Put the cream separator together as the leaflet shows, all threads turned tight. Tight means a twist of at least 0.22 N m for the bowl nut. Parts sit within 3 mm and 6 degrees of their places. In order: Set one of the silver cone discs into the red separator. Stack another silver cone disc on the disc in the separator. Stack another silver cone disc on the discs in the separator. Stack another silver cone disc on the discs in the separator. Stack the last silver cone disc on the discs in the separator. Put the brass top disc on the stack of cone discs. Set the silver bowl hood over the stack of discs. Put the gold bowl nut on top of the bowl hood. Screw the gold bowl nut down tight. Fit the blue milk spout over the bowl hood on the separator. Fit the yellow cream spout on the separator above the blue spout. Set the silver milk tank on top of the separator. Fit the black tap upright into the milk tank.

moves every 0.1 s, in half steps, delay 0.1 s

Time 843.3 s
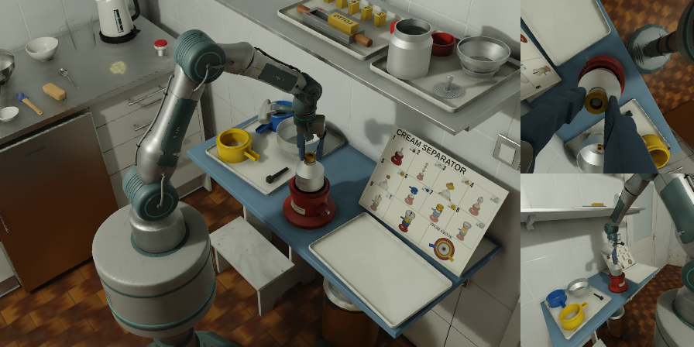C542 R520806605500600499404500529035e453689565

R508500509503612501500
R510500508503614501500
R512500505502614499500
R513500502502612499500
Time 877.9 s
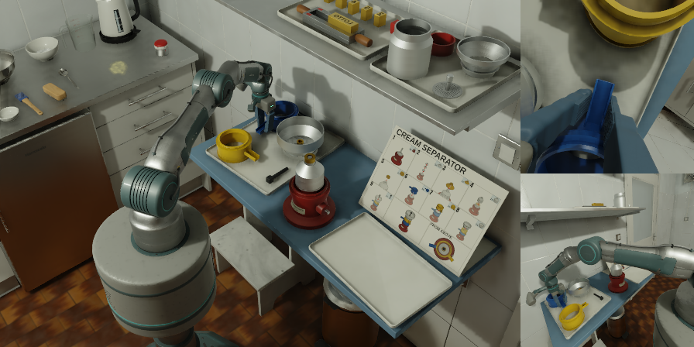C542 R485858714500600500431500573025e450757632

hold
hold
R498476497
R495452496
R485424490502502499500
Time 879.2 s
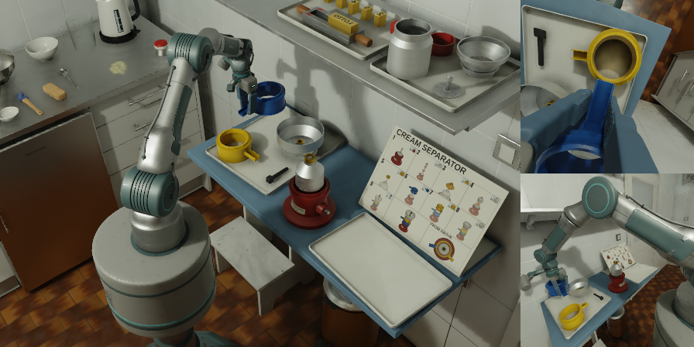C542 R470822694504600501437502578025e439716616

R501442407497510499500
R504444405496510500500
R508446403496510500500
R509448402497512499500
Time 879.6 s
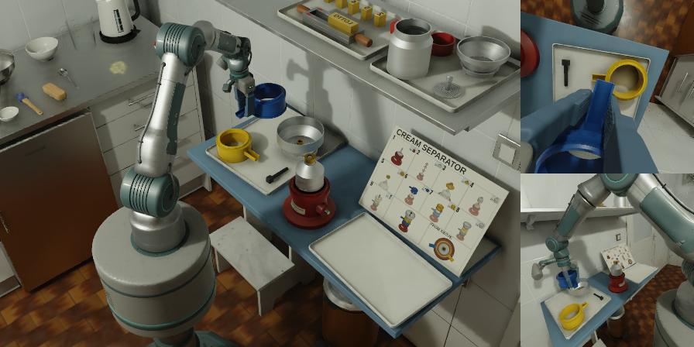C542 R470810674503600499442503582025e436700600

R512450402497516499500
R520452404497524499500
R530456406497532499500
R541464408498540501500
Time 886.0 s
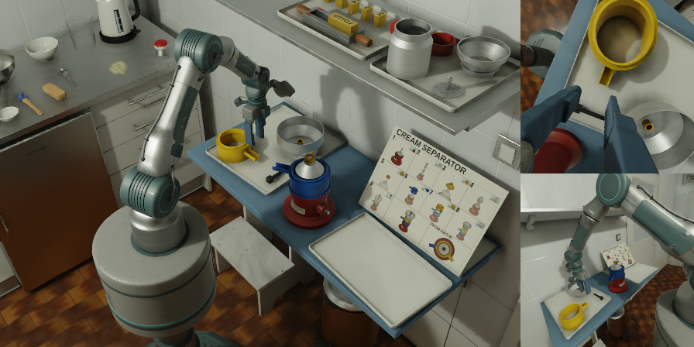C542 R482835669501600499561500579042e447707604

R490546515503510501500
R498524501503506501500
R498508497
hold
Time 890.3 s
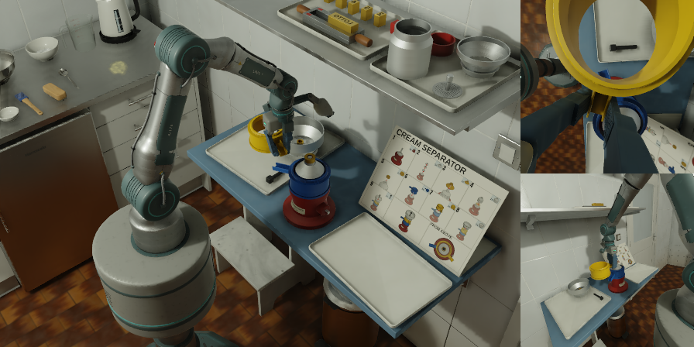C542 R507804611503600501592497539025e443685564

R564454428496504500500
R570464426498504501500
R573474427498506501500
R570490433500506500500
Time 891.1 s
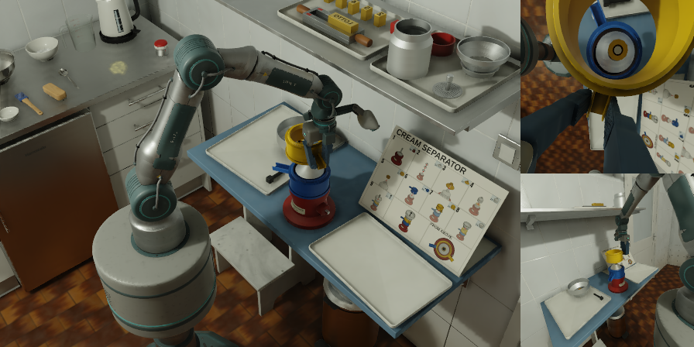C542 R534795583501600499594499533025e454687556

hold
R498496501
R498496501
hold
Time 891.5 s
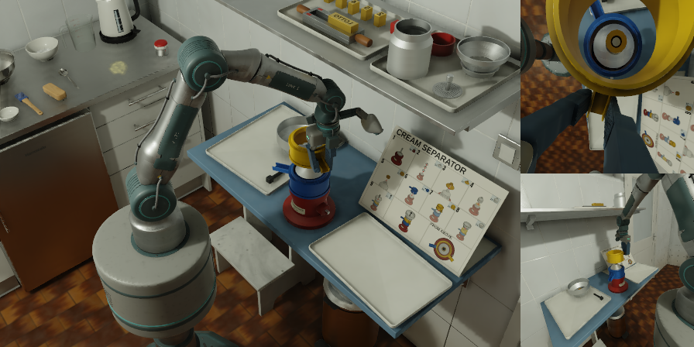C542 R536797582501600500595499532025e455688555

hold
R497496502
hold
hold
hold
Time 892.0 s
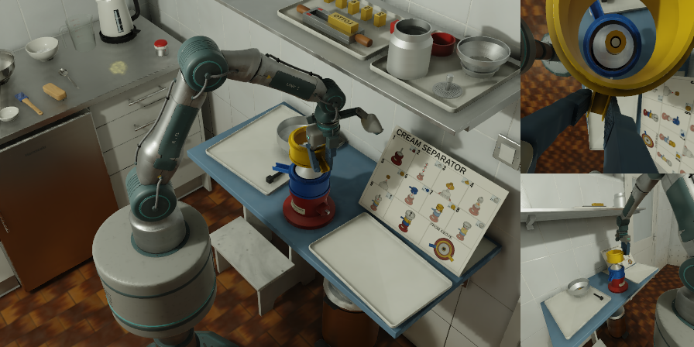C542 R536797582501600500595499532025e455688555

R495512499501500502500
R492528498502502503500
R495546499
R497556499
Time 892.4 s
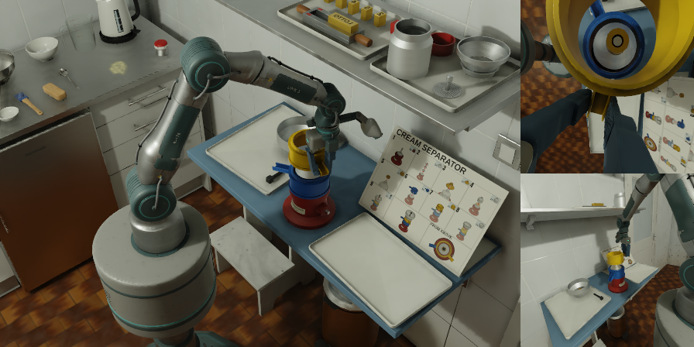C542 R535801582500600500595500531025e457689556

R497550499
R496538500
R496524500
R497514499
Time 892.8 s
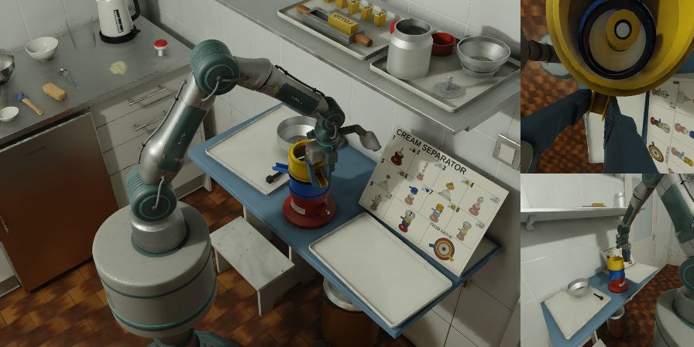C542 R535812582500600500595500531025e462692557

R498510501
R498508501
hold
hold
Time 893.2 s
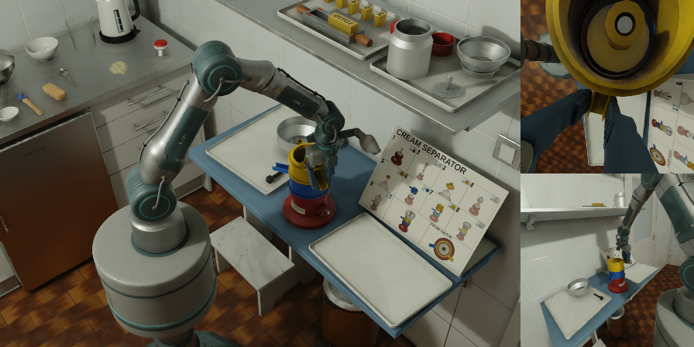C542 R535814582500600500595500532025e463693558

R497500499500500500517
hold
hold
hold
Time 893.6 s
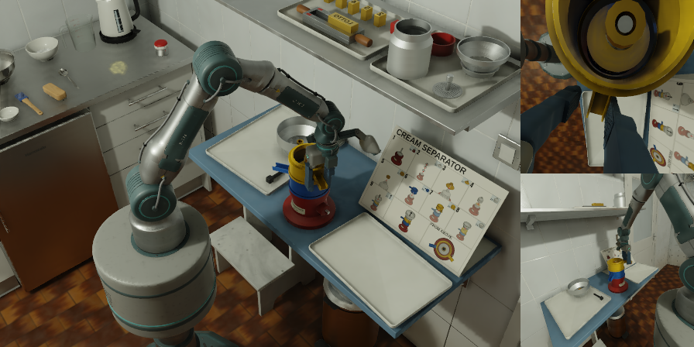C542 R535815582500600500595500532042e464693558

R497494499
R501478502
R503456505499498498500
R497432515500490496497
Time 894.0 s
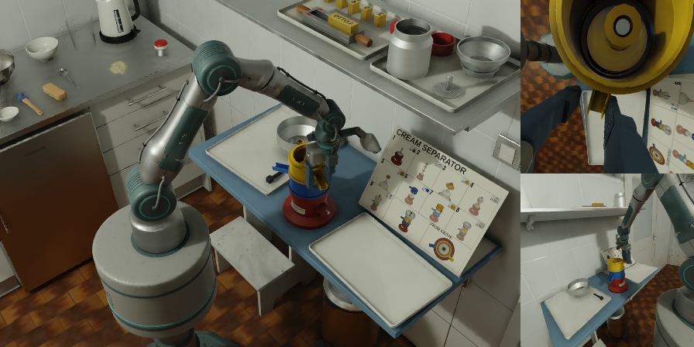C542 R536812582500600500595500532042e463693558

R485420530503478494500
R471432554505460488500
R465452574504448484500
R461462583503442482500
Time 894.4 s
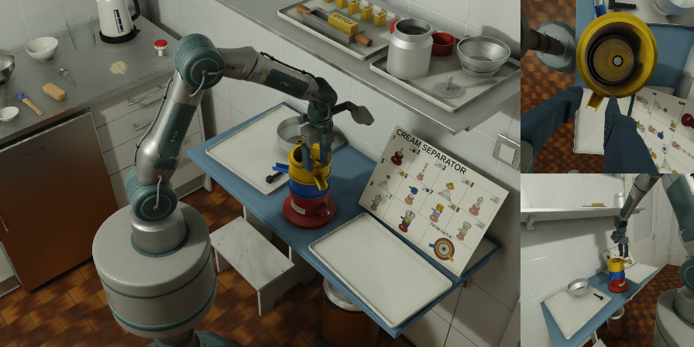C542 R532797591507600503585493552039e453687557

R461464583503440482500
R460466582503440482500
R460470582505442481496
R461476583504442479500
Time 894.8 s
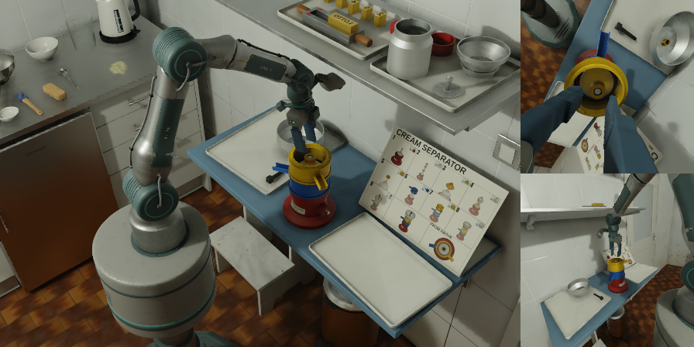C542 R524790609518598510552482584039e442683559

R463484582504442479495
R464494581503442477500
R469502581502444476500
R470514583502444476500
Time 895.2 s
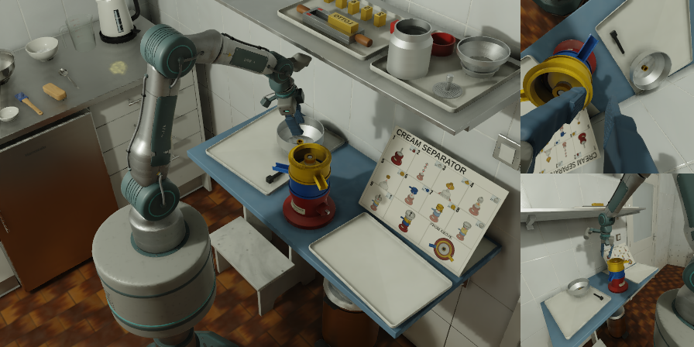C542 R516788628528594521507476597034e435682560

R470522583502444476500
R471532582503446473497
R474540582504448472500
R476550581507460477500
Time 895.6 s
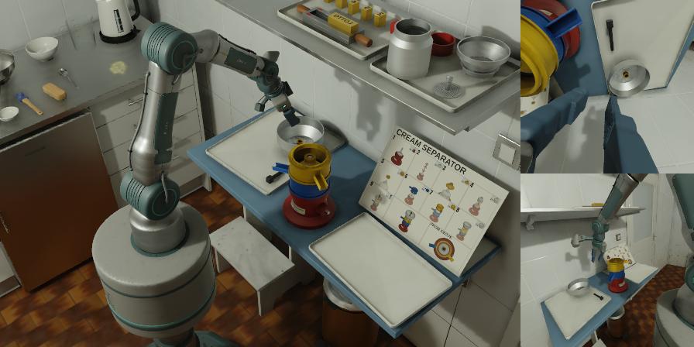C542 R510794647534587535462479590031e435683566

R479558582512474481500
R479562579514482485500
R480566577515488486497
R480566577518490487500
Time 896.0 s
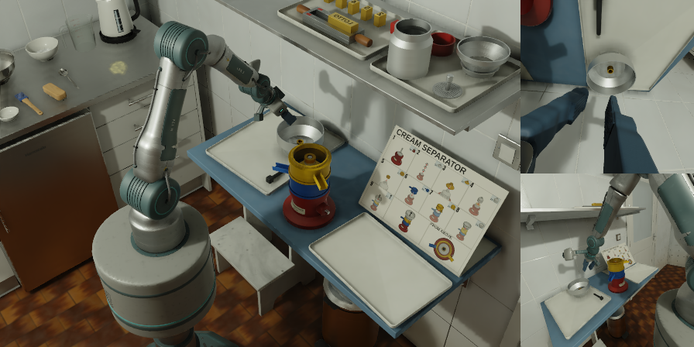C542 R506807665537579549441479578029e440689578

R478566578517488485500
R477566576511478480500
R481566574506470471500
R483562570503468466500
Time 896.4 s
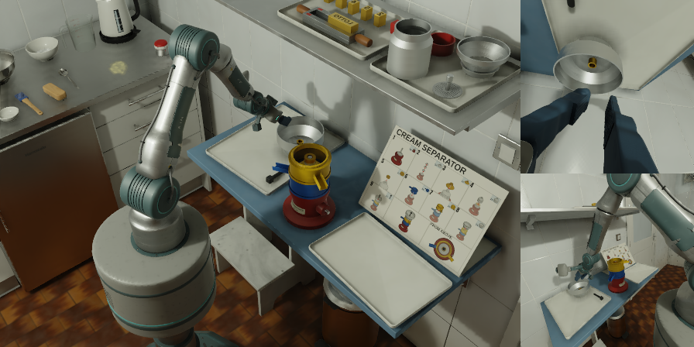C542 R502822683540569561428482567028e446699594

R485556562502472468497
R489540544502478476500
R494524525501486486500
R498508508500494493500
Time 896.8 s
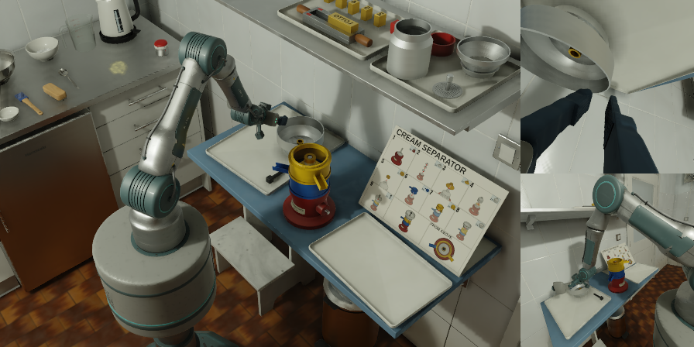C542 R499833695541560569414499552025e449712608

R500502500
hold
hold
hold
hold
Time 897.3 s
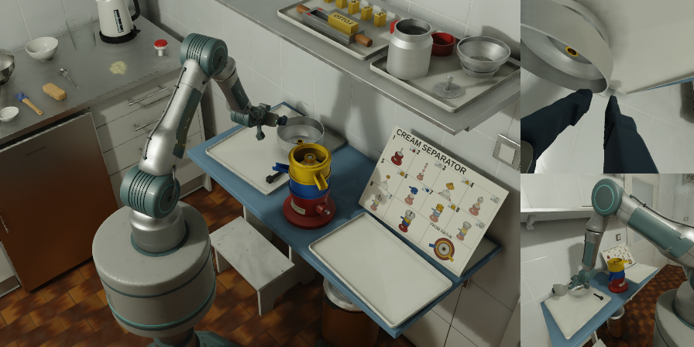C542 R499834696541559569414500551025e450714609

hold
R500496496
R501496495
R501496495
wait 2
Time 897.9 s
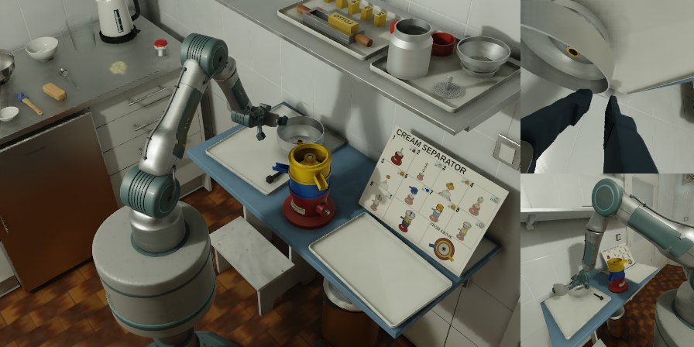C542 R500834696541559569414500551025e450714609

R503512505
R505528513
R509540520
R510544522
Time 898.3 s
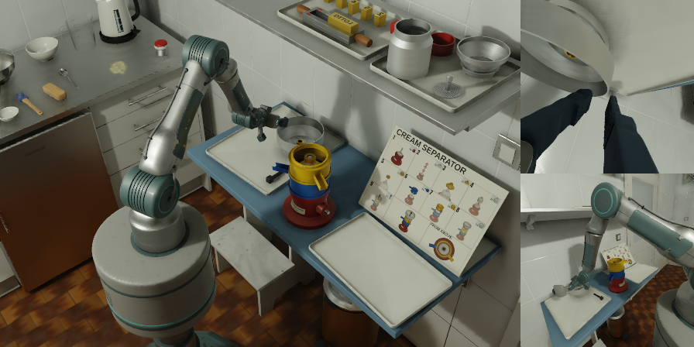C542 R500837698541559569414500551025e451717611

R511538515
R509528507
R506518499
R505512497
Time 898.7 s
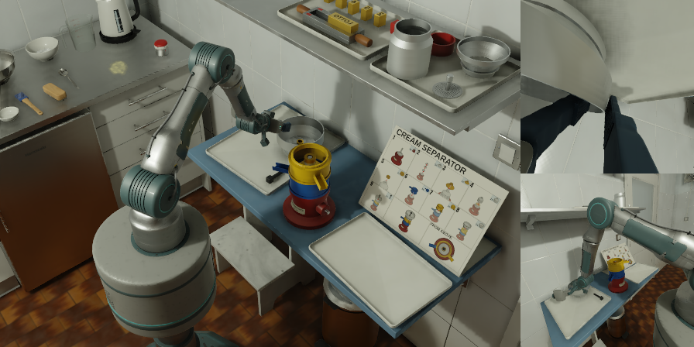C542 R503846701541559569414500551025e454725616

R502506496
hold
hold
R499498498500500500475
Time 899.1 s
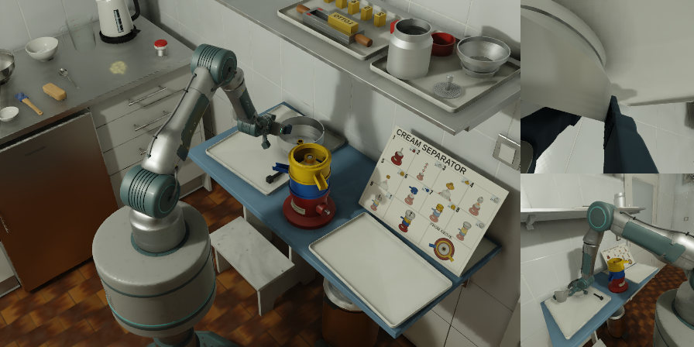C542 R504848701541559569414500551025e455727617

hold
hold
hold
hold
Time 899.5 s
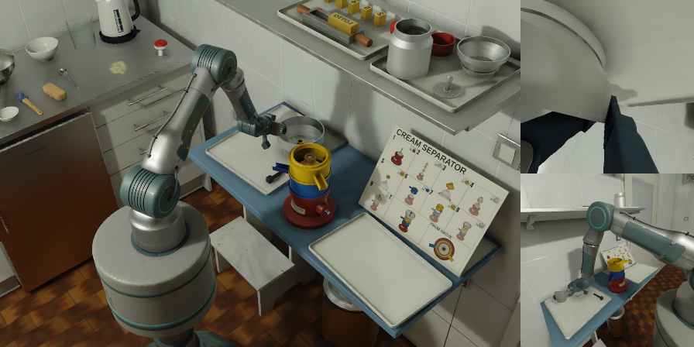C542 R504848701541560569414500551002e455727617

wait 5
R499494498
hold
hold
R501472497
R499446494
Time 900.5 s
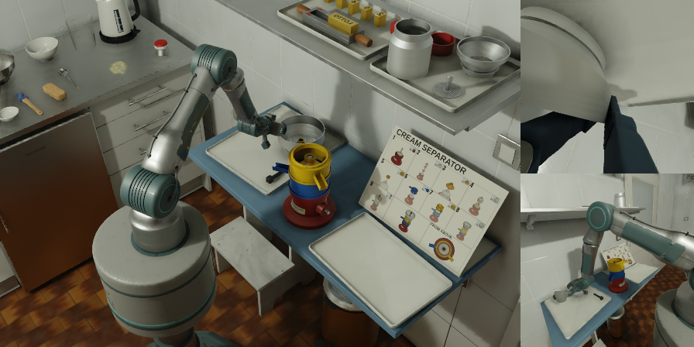C542 R504848702540560569414499551001e455727617

R499418482
R500398468501502497500
R500392453501504497500
R501400442498504497500
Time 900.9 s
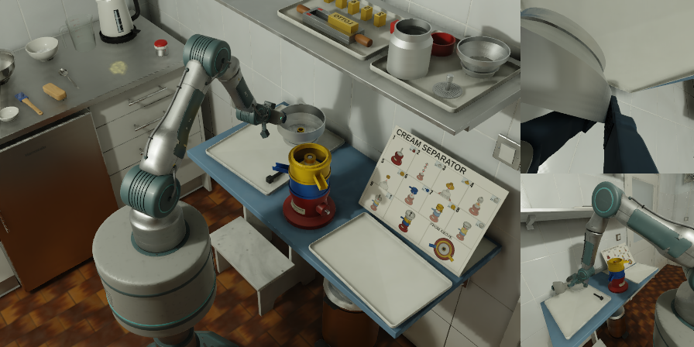C542 R503830697541559570414498552001e451715609

R502404436498504497500
R504404435499506498500
R501406434499506498500
R502406432500506496500
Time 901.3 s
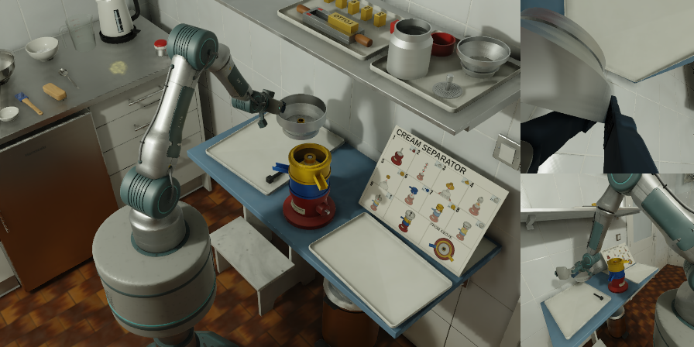C542 R503810684543560568416498555001e445698593

R502408429500506496500
R505410425498508497500
R508418419498510497500
R509426413499510498500
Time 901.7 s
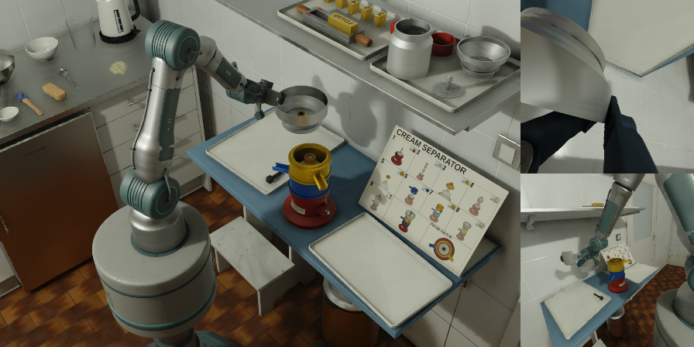C542 R504791668547559565420499559001e436686575

R515440403499512498500
R520452396498516497500
R524470391498518497500
R525486388498518497500
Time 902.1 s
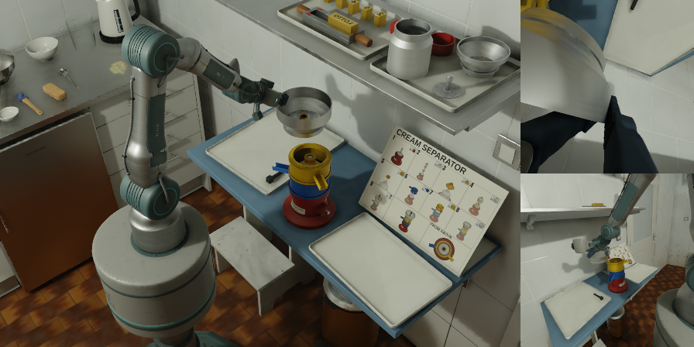C542 R506780648554559560426499567001e426679558

R527502392498520497500
R528512402498520497500
R522514427499514498500
R514510452499510498500
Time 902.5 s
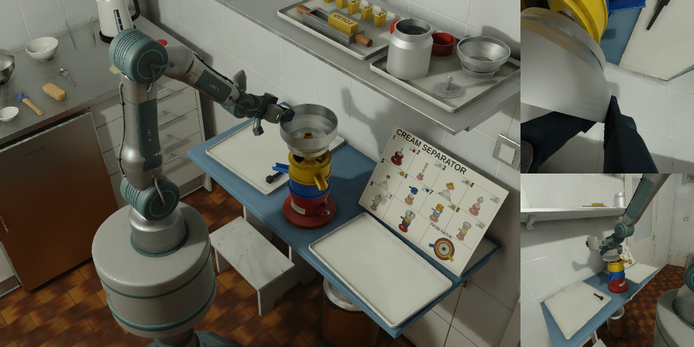C542 R511781627561559552436499576001e420678549

R508504474
hold
hold
R498496497496500498500
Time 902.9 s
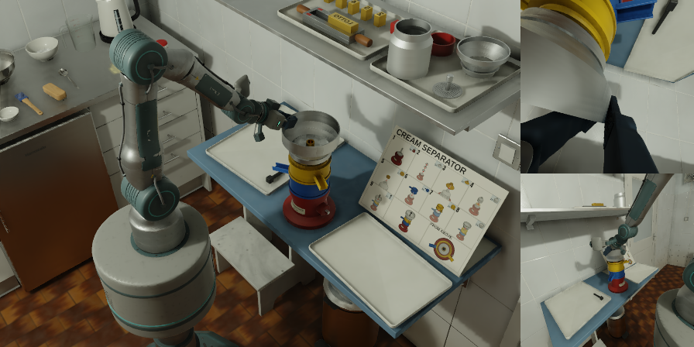C542 R513783623563559550438499579001e420678548

hold
R501494497498500497500
hold
R500496496498500497500
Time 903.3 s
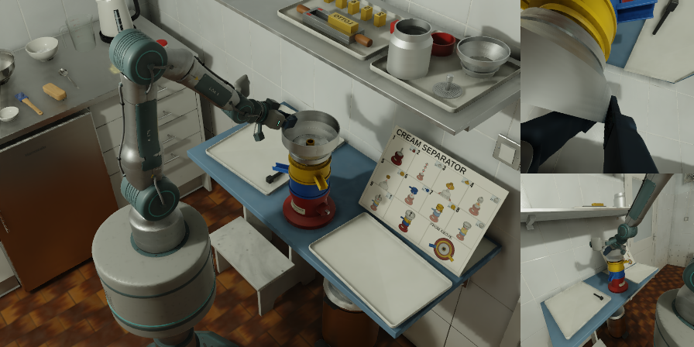C542 R513783623563559550438500579001e420678548

hold
hold
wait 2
R500498496
hold
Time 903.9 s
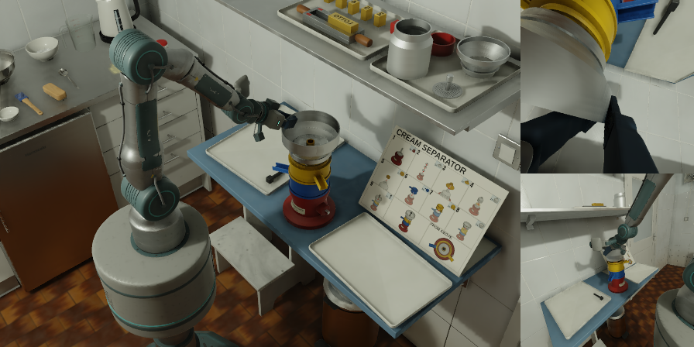C542 R513783623564559550438500579001e420678548

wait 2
R500498496
R500504496496500498500
R500508496
R498506497
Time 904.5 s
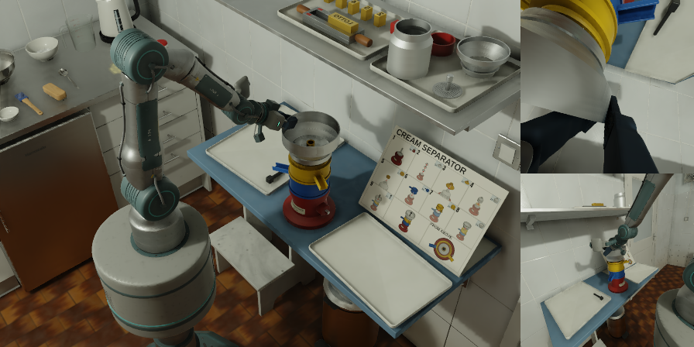C542 R513784623564559550438501579001e421678549

R497506495
R497506495
R500506496497500499500
R501508497
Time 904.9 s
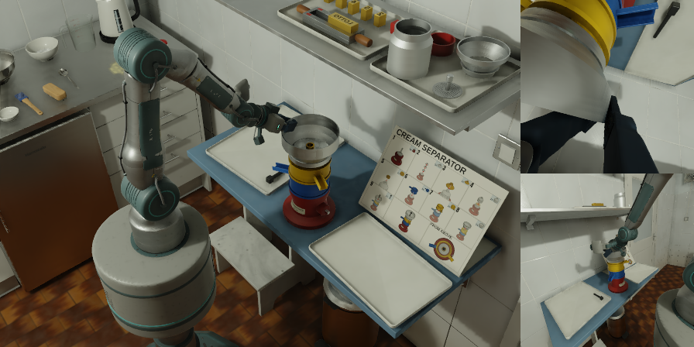C542 R513786622564559549438501579001e422678550

R501508497
R500506496
R500502496
hold
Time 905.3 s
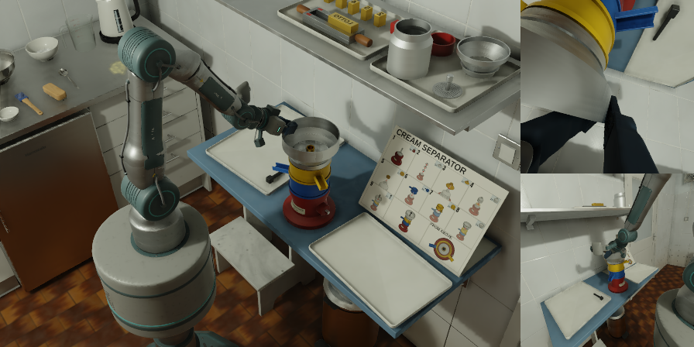C542 R513789622563560549438501579001e424678552

R498498497
hold
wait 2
R499500498500500500516
hold
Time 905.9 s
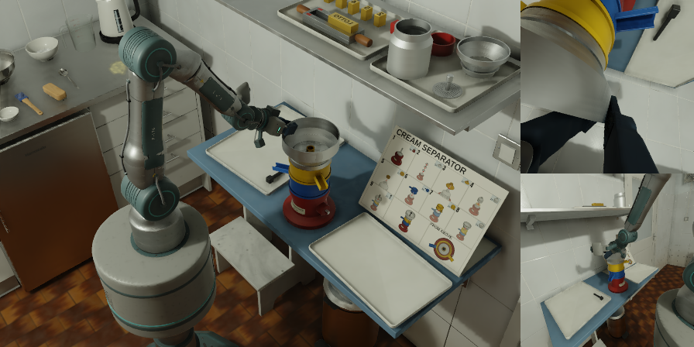C542 R513789623563560549438501579001e425678552

hold
hold
R496494498
R487480494
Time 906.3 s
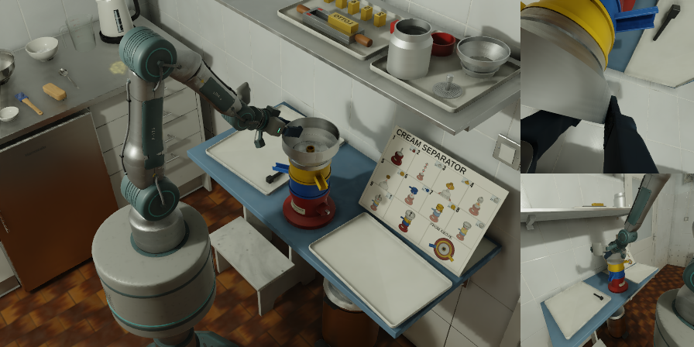C542 R513789623563560549438501579022e425678552

R478460490
R467434483
R456422484500496500503
R441442518499488503500
